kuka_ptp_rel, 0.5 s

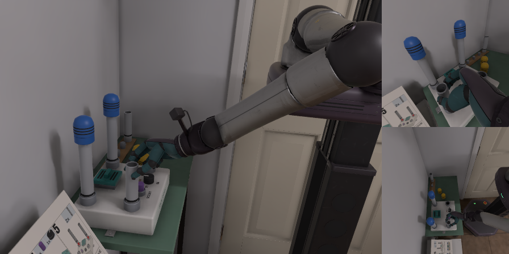R joints -87 92 -42 115 35 -27 125, 481 192 169, 59 46 -66, 61 -79 -1, 23, tips 18 27 124, 21 64 125, 6 65 124, -11 43 56, -22 42 51. Torso joints 842. Base. Camera 295 868 584, 7 -92 -38, -99 -10 8

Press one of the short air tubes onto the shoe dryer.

PTP_REL {A1 0.06, A2 0.03, A3 0.07, A4 -0.01, A5 0.07, A6 -0.08, A7 -0.09}
GRIP(8.0)
